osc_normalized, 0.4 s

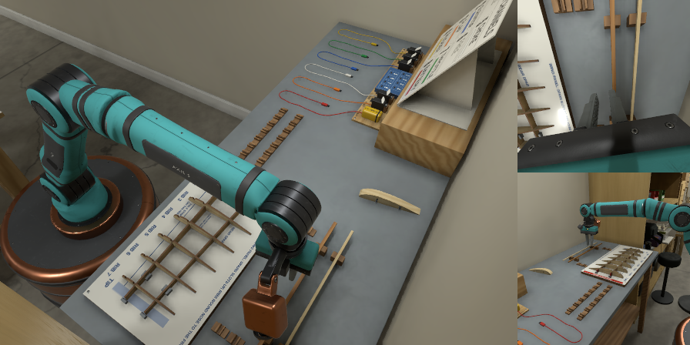R 894 -273 87, -1 0 -100, 99 -17 -1, 20. Camera 953 -602 823, -19 60 -77, 97 26 -4

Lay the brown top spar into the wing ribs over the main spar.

[0.082, 0.030, -0.161, -0.012, -0.011, -0.126, 0.64]
